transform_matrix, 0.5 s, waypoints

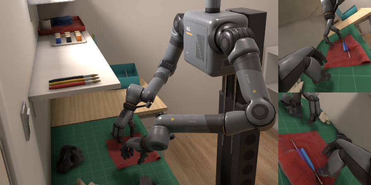R 454 -56 825, -7 -1 -100, 88 47 -6, 49, tips 17 14 124, 26 79 125, 6 80 125, -15 79 121. L 469 142 843, 13 -25 -96, -47 84 -28, 36, tips 16 -20 124, 26 -73 125, 6 -73 125, -15 -73 121. Base. Camera 732 1206 1581, -25 -89 -38, -95 29 -6
right matrix: -0.469 0.881 -0.066 0.454 0.883 0.470 -0.012 -0.056 0.020 -0.063 -0.998 0.825; gripper: 0.049; thumb: 0.017 0.014 0.124; index: 0.026 0.079 0.125; middle: 0.006 0.080 0.125; ring: -0.015 0.079 0.121
left matrix: -0.874 -0.468 0.127 0.469 -0.485 0.837 -0.252 0.142 0.012 -0.282 -0.959 0.843; gripper: 0.036; thumb: 0.016 -0.020 0.124; index: 0.026 -0.073 0.125; middle: 0.006 -0.073 0.125; ring: -0.015 -0.073 0.121
base: 0.000 0.000 0.000

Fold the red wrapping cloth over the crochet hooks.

right matrix: -0.756 0.654 -0.024 0.503 0.654 0.756 0.010 -0.095 0.024 -0.008 -1.000 0.824; gripper: 0.046; thumb: 0.017 0.016 0.124; index: 0.026 0.077 0.125; middle: 0.006 0.077 0.125; ring: -0.016 0.078 0.121
left matrix: -0.880 -0.473 0.043 0.510 -0.475 0.875 -0.096 0.096 0.007 -0.105 -0.994 0.829; gripper: 0.039; thumb: 0.016 -0.018 0.123; index: 0.026 -0.075 0.125; middle: 0.006 -0.075 0.125; ring: -0.015 -0.075 0.121
